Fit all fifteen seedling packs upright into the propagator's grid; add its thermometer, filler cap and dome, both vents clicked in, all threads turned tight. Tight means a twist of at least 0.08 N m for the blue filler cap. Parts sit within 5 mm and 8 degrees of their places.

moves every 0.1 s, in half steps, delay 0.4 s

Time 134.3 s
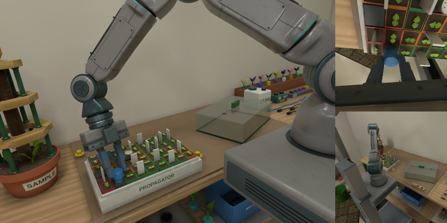C520 R466585364523594474575500566028e518471380

R498508500500580500500
R498508500500582500500
R498508500500580500500
R498508500500580500500
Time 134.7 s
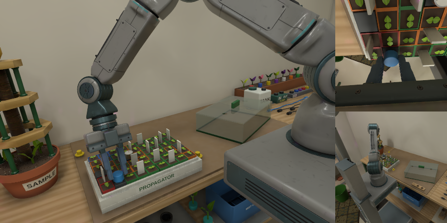C520 R466588364516594469588500547028e519470381

R498508500500582500500
R498508500500576500500
R498508502502550500500
hold
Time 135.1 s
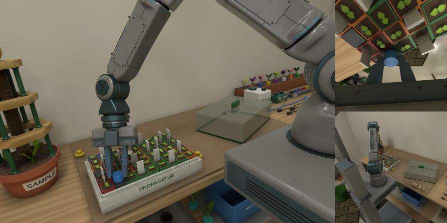C520 R466588364499594465600501500028e523465380

hold
hold
R500508500500500500510
R500508500500500500508
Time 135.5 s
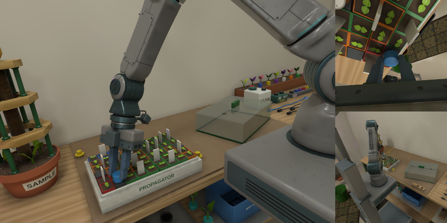C520 R465588364482594470586500449028e526461377

hold
hold
R502496500509500495500
R502494500524500485500
